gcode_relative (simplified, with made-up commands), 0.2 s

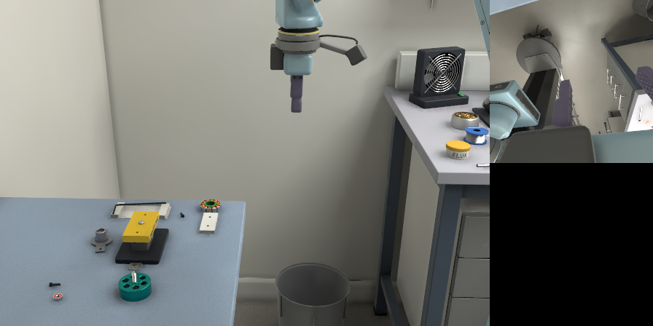R 329 -406 222, 0 0 -100, 0 -100 0, 72. Base. Camera 360 487 502, 6 -92 -40, -100 -6 -1

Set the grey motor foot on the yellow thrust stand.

G91 G1 X23.3 Y6.8 Z-10.9 A0.0 B0.0 C0.9 S32.0
